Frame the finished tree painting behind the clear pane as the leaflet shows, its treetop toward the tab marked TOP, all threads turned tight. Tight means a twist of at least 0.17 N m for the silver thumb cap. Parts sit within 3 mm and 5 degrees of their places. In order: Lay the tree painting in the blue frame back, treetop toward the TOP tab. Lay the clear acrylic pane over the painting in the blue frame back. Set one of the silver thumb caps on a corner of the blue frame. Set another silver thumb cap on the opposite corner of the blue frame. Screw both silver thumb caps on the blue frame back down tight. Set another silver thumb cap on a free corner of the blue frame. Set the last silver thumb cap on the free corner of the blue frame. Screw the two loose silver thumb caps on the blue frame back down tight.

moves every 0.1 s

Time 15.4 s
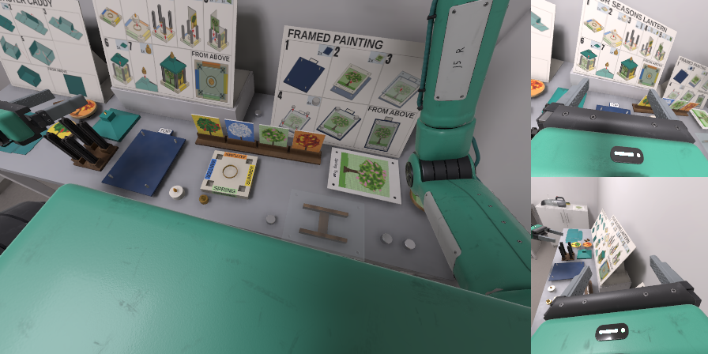C560 R518528371418525552544468584110e592595308 L393578346540523588591482463110e378628230

R501499498 L501499499
R501498498 L501497499
R501494499e500495500 L501493498e499495501
R501489499e500490500 L501489498e501489500
R501484498e499485499 L501484499e501484500
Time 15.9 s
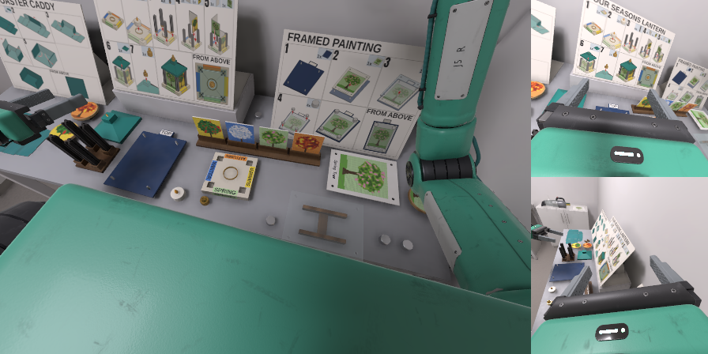C560 R518528371418525552544468584110e592596308 L393578346541524588591482463110e378629230

R501480498e500481500 L500480499e500480500
R501476498e500477501 L500476498e498478502
R501472499e500474503 L501472498e495477504
R501475499e499477502 L501474499e496478503
R501479499e500480500 L501479499e499480501
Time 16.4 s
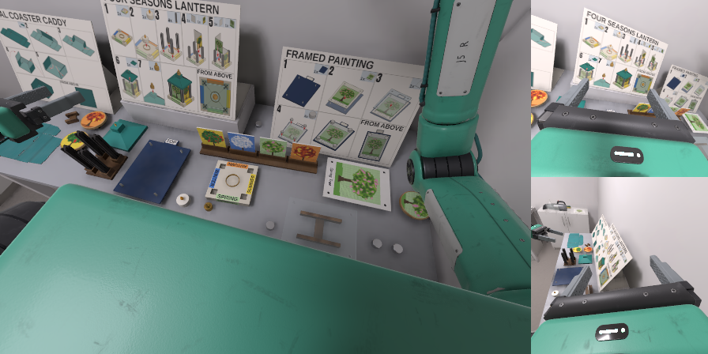C560 R518526371418525552544468584110e591594308 L393576346540524588591482463110e377627231

R501480498e500481500 L501480499e500481500
R501480498e500481500 L501480499e500481500
R501479498e499481500 L500479498e500480501
R501480499e499481500 L500480498e501480500
R501479499e500480500 L501479499e500480500
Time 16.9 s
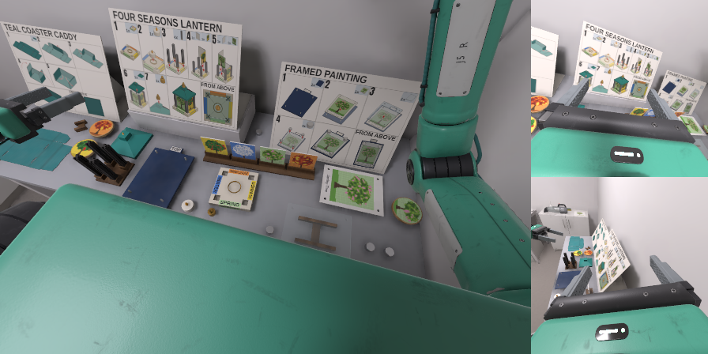C560 R518526371418525552544468584110e591595308 L393576346541524588591482463110e377628231

R501479498e500480500 L501478499e499479501
R501478498e500479500 L501477498e499479501
R501479498e500480500 L501479498e500480500
R501480498e500481500 L501480499e500480500
R501480498e500481500 L501480499e500480501
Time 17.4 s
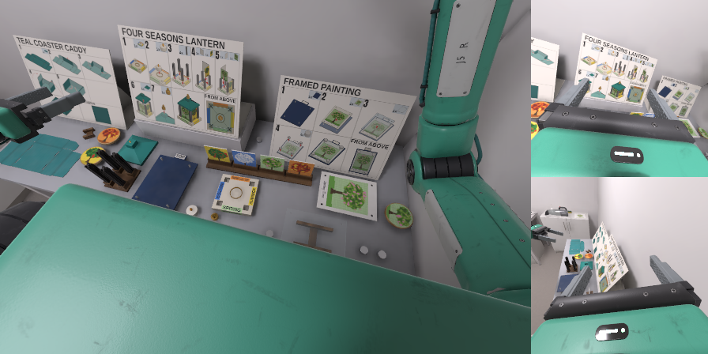C560 R518526371418525552544468584110e592595308 L393576346541524588591482463110e377628231

R501478499e500480500 L501478499e499480501
R501479499e499480500 L501479498e500480501
R501479498e499480500 L500479498e500480501
R501479498e500481500 L500479498e500480501
R501479498e500480500 L501478499e499479501
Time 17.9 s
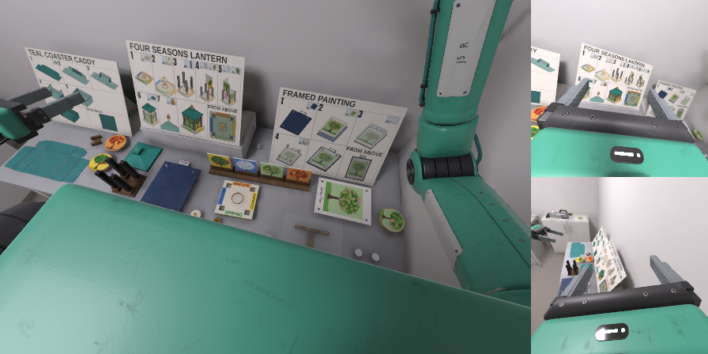C560 R518526371418525552544468584110e592595308 L393576346541524588591482463110e377628231

R501481498e500482499 L501480499e501480500
R501485498e500485497 L501485498e504482497
R501490498e500490498 L501490498e503488498
R501495498 L501494498e500495500
hold
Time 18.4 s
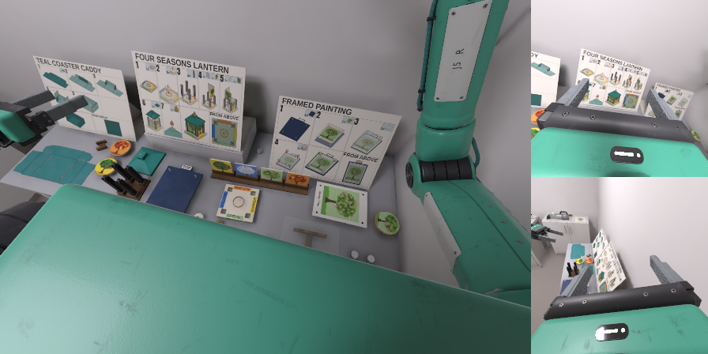C560 R518528371419525552544468584110e592596307 L393578346541523588591482463110e379628230

hold
L501498499
hold
R501498498
B494501509
B483503525
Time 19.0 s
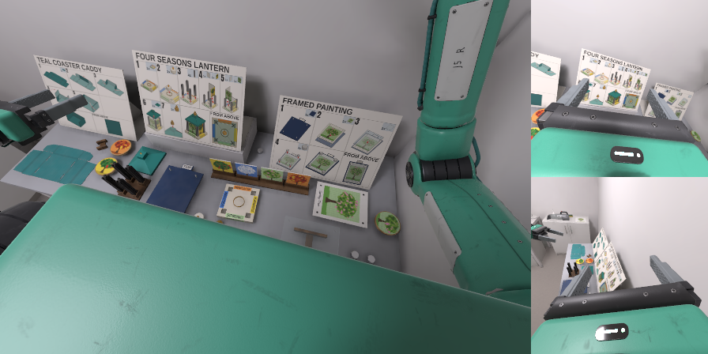C560 R518528371418525552544469584110e591595307 L393578346540524588591482463110e378628229

B472505540
B467506547
B470505544
B479503530
B492501513
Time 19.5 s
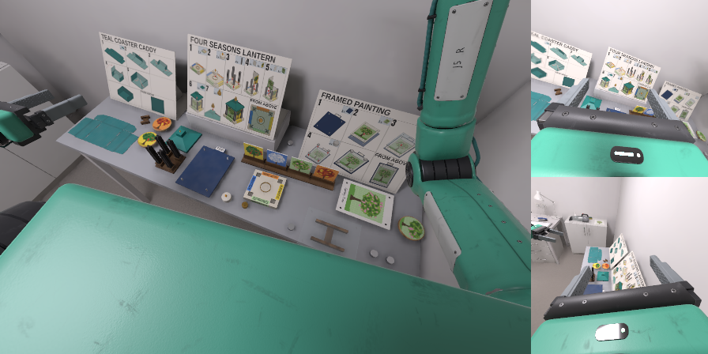C560 R518527371419525552544468584110e594595310 L393578347541523588591481463110e381628232

hold
hold
hold
hold
hold
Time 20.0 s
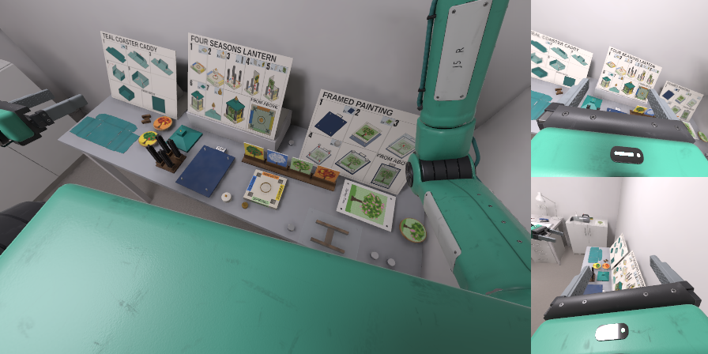C560 R518528371418525552544468584110e591595307 L393578346541524588591482463110e378628229

hold
hold
hold
hold
hold
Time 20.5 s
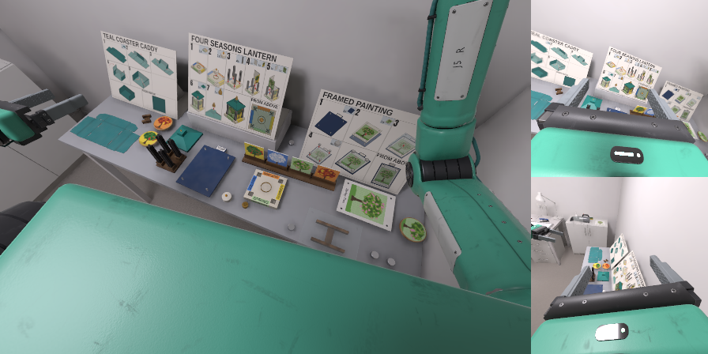C560 R518528371418525552544469584110e591595307 L393578346541524588591482463110e378628229

L501499498500500499500
L504501501499501497500
L508503503499502494500
L511504505498503491500
L513505507497503489500
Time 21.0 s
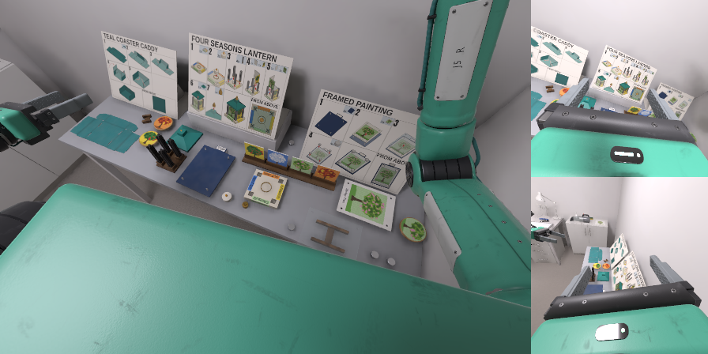C560 R518528371418525552544468584110e592595307 L396579348545522587588473461110e379629231

L517506508496504486500
L521507510494505483500e505508514
L524508512493506482500e506509516
L528509513492508480500e507509517
L532509513491509477500e508510518
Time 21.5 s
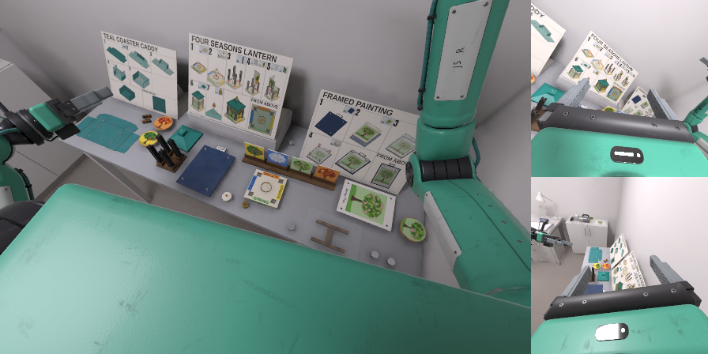C560 R518528371419525552544468584110e592595307 L406584354558515580572445458110e382633238

L535509514489509476500e509510519
L540509514487510475500
L544508514485512474500
L548507514484514473500
L552506513482515473500
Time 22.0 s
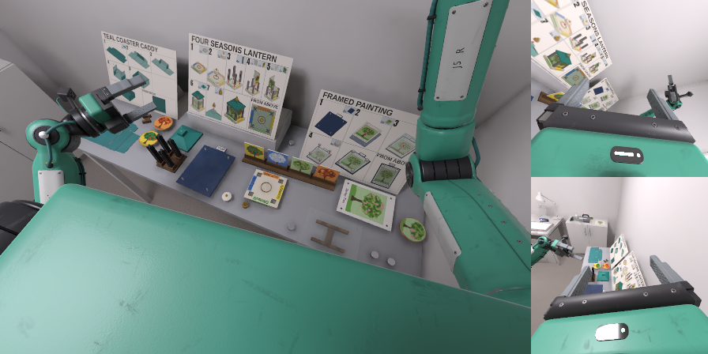C560 R518528371419525552544468584110e592595307 L431590363579498562522408469110e389639250

L556505512479516474500
L560504510477518474500
L563503507475520475500
L566503504474521477500e515505533
L568502502472522479500e514503533
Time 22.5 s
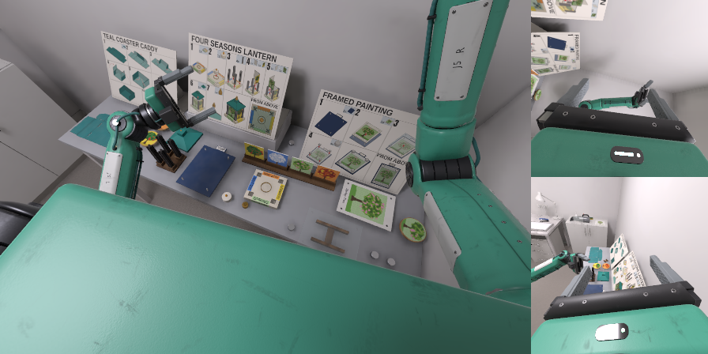C560 R518528371419525552544468584110e591595307 L465592369591478536471406516110e397643266

L570502498470523482500e516501534
L571503494469525484500e517500535
L572504490469525487500e518499535
L572505486468525490500e518496535
L571506482467526493500e517494536
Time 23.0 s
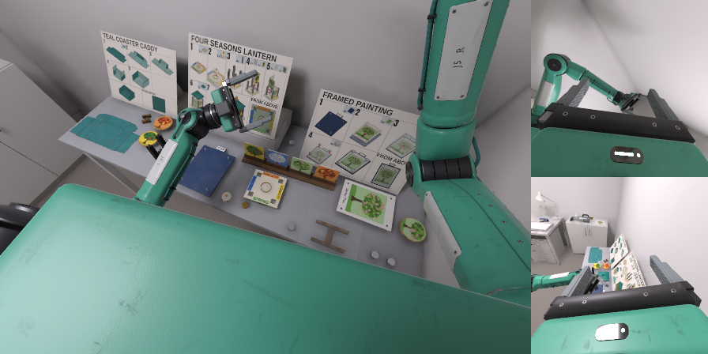C560 R518528371419525552544468584110e591595307 L504595365593465510471445579110e407643284

L569509478467526497500e518492536
L567513475467526500500e518491535
L564516472467525503500e517489534
L559520470468523506500e516488533
L554523468470522509500e516486532
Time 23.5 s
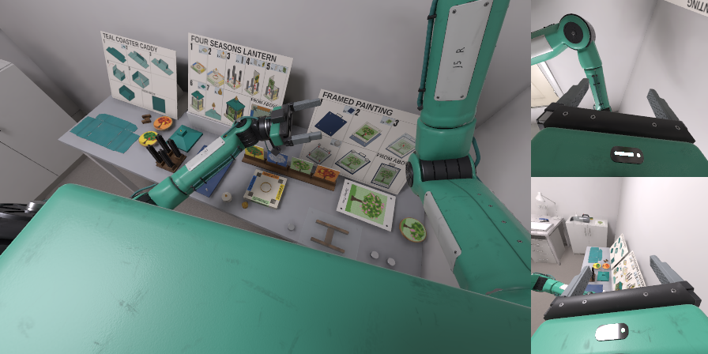C560 R518528371419525552544468584110e591595307 L537601353593464489511500599110e417638302

L549527468471520512500e516485531
L543531469472518514500e515483530
L537535470473517516500e514483528
L531537472475515517500e514482527
L525539474477512518500e512482525
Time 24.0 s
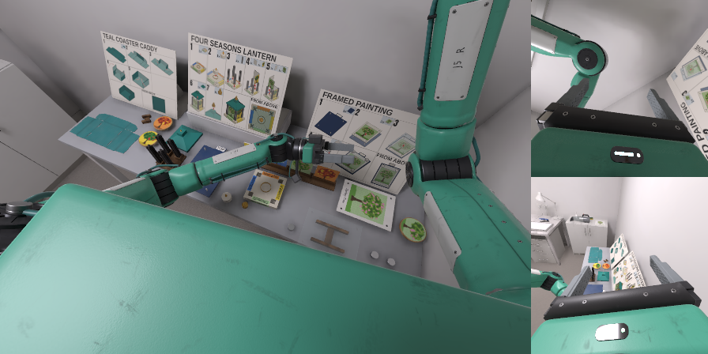C560 R518528371418525552544468584110e591595307 L561618336593477472536557574110e425630317

L518540478479510519500e511481523
L513541481480508519500e511481522
L508540485482506519500e510482520
L504539489484504518500e510483518
L501537492486503517500
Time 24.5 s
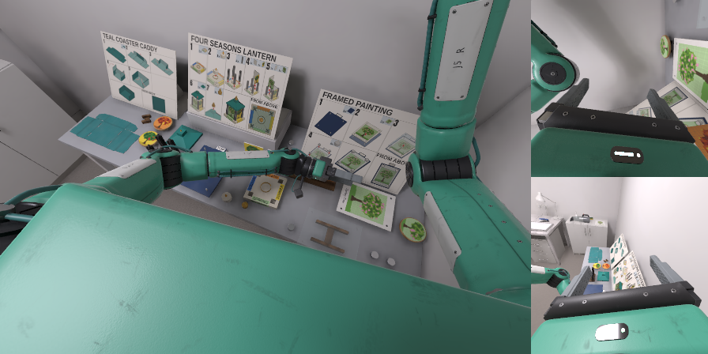C560 R518528370418525552544468584110e591595307 L569643326593499462516592537110e430621328

L498535494488502517500
L495532497490501516500
L494529499491500514500e507485513
L493525501493499512500
L493522502494499511500
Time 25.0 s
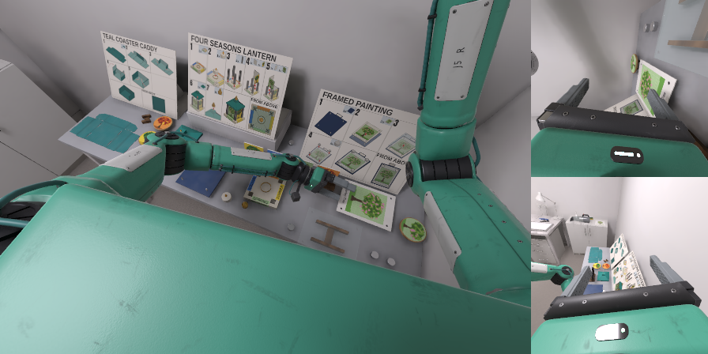C560 R518528370418525552544468584110e591595307 L567661325590517460489598518110e433613334

L493518502495499509500
L495514502496499507500
L496510502498499505500
L497505501499499504500
L498502500
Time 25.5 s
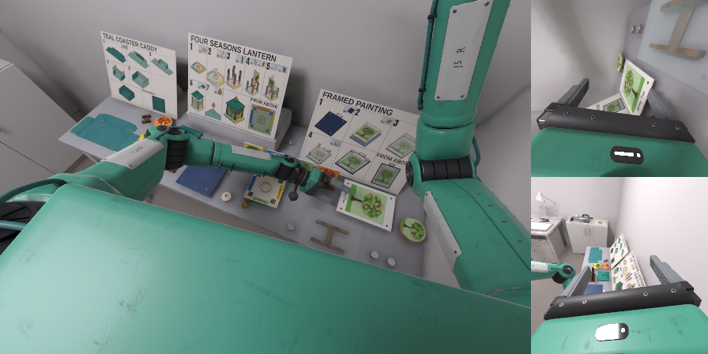C560 R518528370418525552544468584110e591595307 L564668326588526460477597511110e434610336

hold
hold
hold
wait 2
L499498497
hold
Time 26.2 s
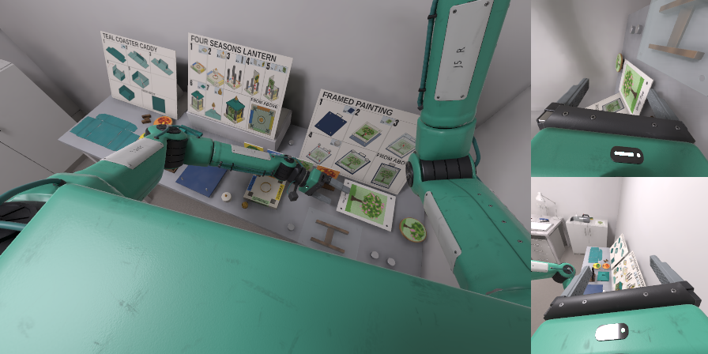C560 R518528370418525552544468584110e591595307 L564668326588526460476597511110e434610337

L500499499
hold
hold
L502504502500500500470
L505510506
L508514507
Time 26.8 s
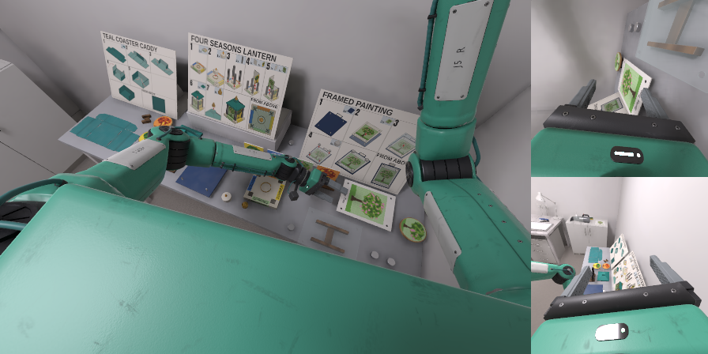C560 R518528370418525552544468584110e591595307 L565671328588526460476597511080e436611336

L509515506
L507514503
L505511498
L505510497500500500500
L506509496
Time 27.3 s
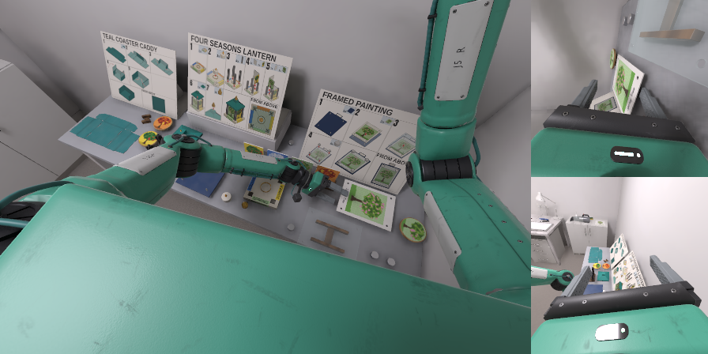C560 R518528370418525552544468584110e591595307 L569678329588526460476597510080e443616333

L507507496
L509505495
L510502494
L509500495
L507499496
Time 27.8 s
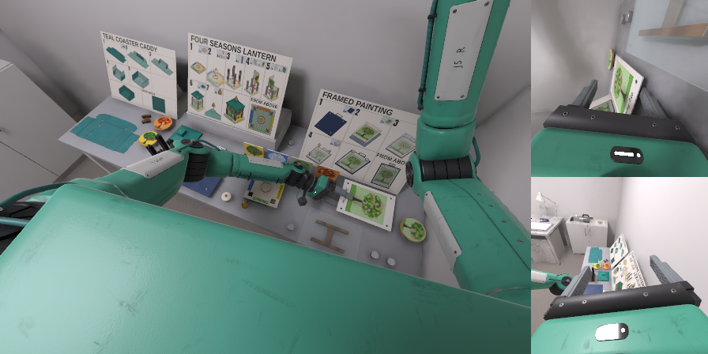C560 R518528370418525552544468584110e591595307 L574681327588526460477597511080e448618331

L504499497
L502499498
hold
hold
L499499499500500500460
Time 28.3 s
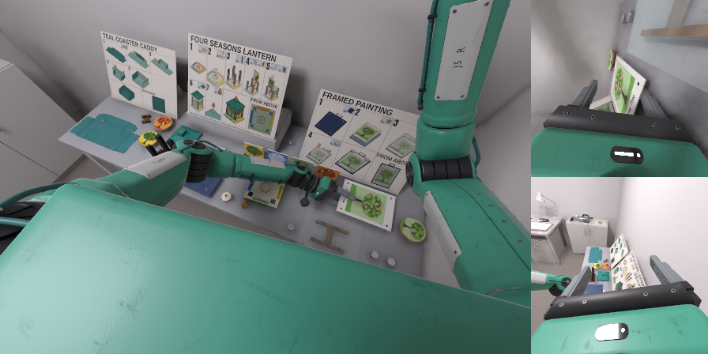C560 R518528370418525552544468584110e591595307 L575681326588526460476597511079e449618330

L499499499500500500460
L500499499500500500460
L500499499500500500460
L500499499500500500470
hold
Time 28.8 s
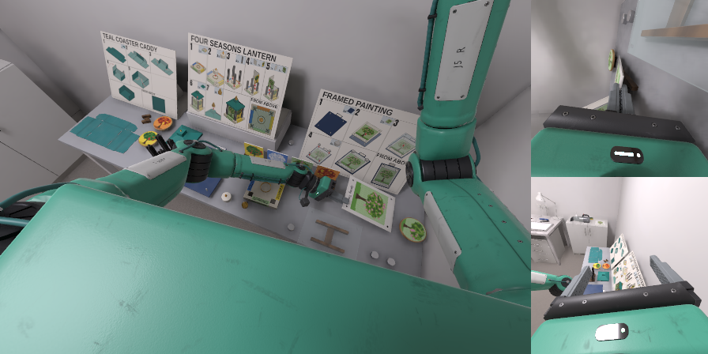C560 R518528370418525552544468584110e591595307 L576681326588526460477597510002e449618330

hold
hold
hold
L499494499
L498486500
L496475500501499500500
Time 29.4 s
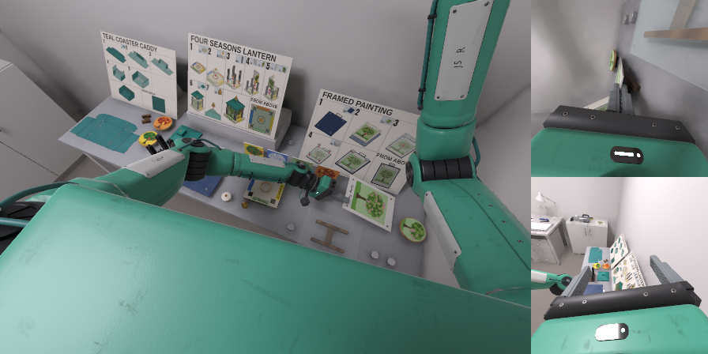C560 R518528370418525552544468584110e591595307 L575678326588526460476597510002e448616332

L491467500500497499500
L481464502500494499500
L471465504500491499500
L462467505500488498500
L457471506500486498500
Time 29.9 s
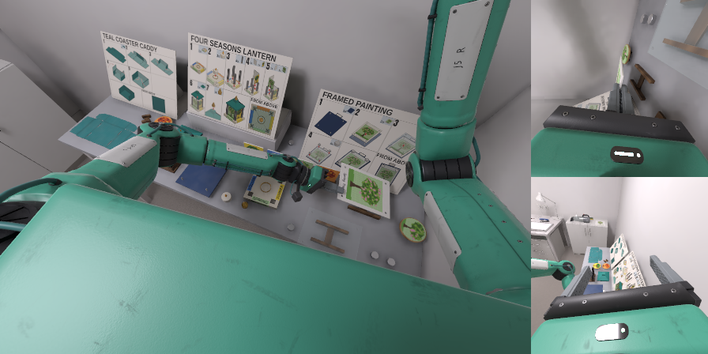C560 R518528370418525552544468584110e591595307 L565662328592526471475597508002e426608337

L453476506500485498500
L452479506500484498500
L451482507501484499500
L450485507501484499500
L449489507500483498500
